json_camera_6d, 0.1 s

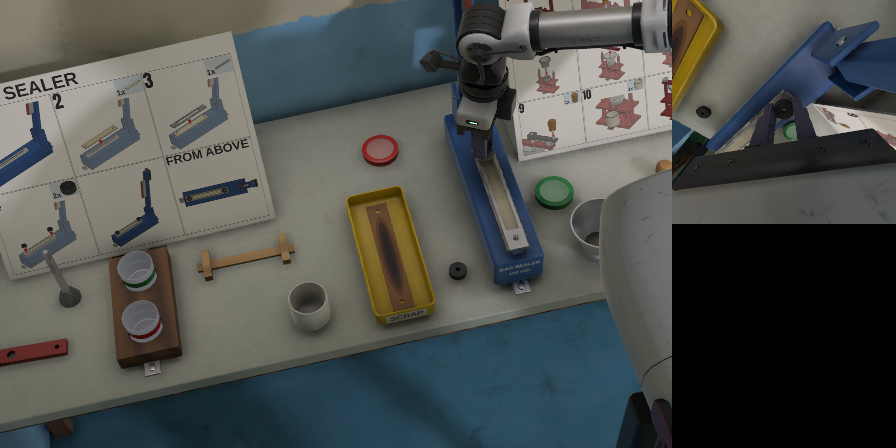R 220 -122 1676, 10 59 80, 34 -78 53, 25. Camera 1384, -10 -59 -80
{"arm": {"position": [0.220, -0.122, 1.676], "rotation": [-0.935, -0.217, 0.279, 0.339, -0.778, 0.529], "gripper": 0.025}}

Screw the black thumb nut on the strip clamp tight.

{"arm": {"position": [0.221, -0.121, 1.675], "rotation": [-0.790, -0.441, 0.426, 0.604, -0.677, 0.419], "gripper": 0.040}}
